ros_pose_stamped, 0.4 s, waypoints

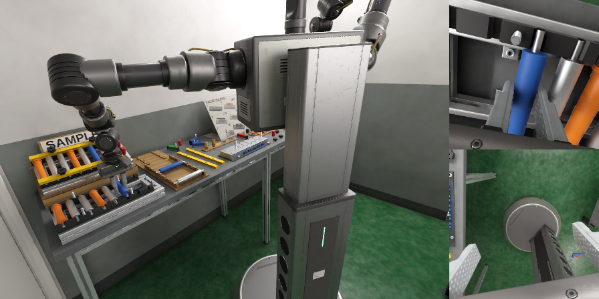R 317 -283 423, 0 0 -100, -62 -78 0, 110. L 208 653 76, 5 3 -100, -48 88 0, 24. Base. Camera -653 419 525, 90 -21 -38, -26 -96 -7
right_pose: {position: {x: 0.3170, y: -0.2828, z: 0.4227}, orientation: {x: -0.945, y: 0.328, z: 0.000, w: 0.000}}
right_gripper: {position: 0.1100}
left_pose: {position: {x: 0.2079, y: 0.6533, z: 0.0761}, orientation: {x: -0.247, y: 0.969, z: 0.007, w: 0.030}}
left_gripper: {position: 0.0240}
base: {forward: 0.0000, left: 0.0000, turn_left: 0.000}

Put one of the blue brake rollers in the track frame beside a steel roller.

right_pose: {position: {x: 0.3167, y: -0.2831, z: 0.4227}, orientation: {x: -0.945, y: 0.328, z: 0.000, w: 0.000}}
left_pose: {position: {x: 0.2089, y: 0.6535, z: 0.0628}, orientation: {x: -0.247, y: 0.969, z: 0.000, w: 0.002}}
left_gripper: {position: 0.0140}
